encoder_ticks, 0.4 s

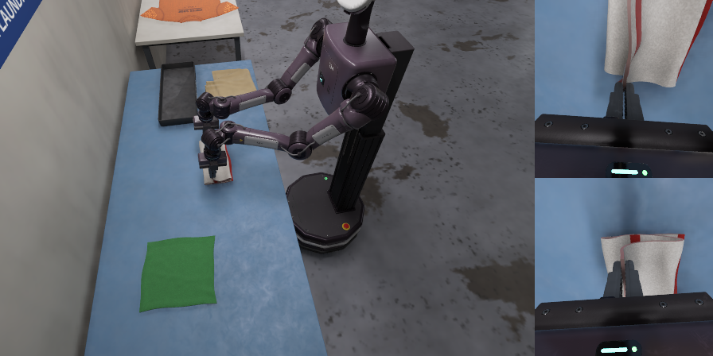R joints 39 -9 -15 58 50 -91 -124, 641 -129 63, 14 1 -99, -99 -2 -14, 4. L joints 39 -9 -19 60 51 -93 63, 636 108 72, 14 0 -99, -99 -5 -14, 3. Torso joints 757. Base. Camera 576 941 1105, -13 -59 -80, -98 21 0
2495,1948,1880,2713,2617,1015,639,4,2497,1945,1829,2725,2631,992,2762,3,757,0,0,2048

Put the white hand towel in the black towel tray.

2521,1940,1901,2663,2595,1024,647,6,2525,1930,1852,2667,2612,1006,2773,0,757,0,0,2048
